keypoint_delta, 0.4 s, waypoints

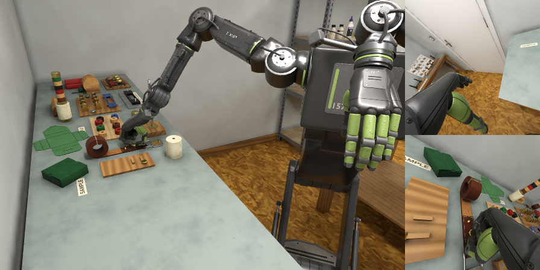R -252 532 952, 1 100 0, -100 1 9, 6, tips 17 31 106, 18 61 107, 6 43 74, -10 40 65, -21 39 59. L 269 251 459, 0 100 0, 32 0 95, 96, tips 15 12 123, 21 -106 124, 4 -106 125, -13 -107 122, -28 -104 102. Base. Camera 1400, 0 45 89, 100 -1 0

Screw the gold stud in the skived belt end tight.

R501502499486499487515499516t501510497i502490495m500500496r500500496l500500496 L499500500 B500500500
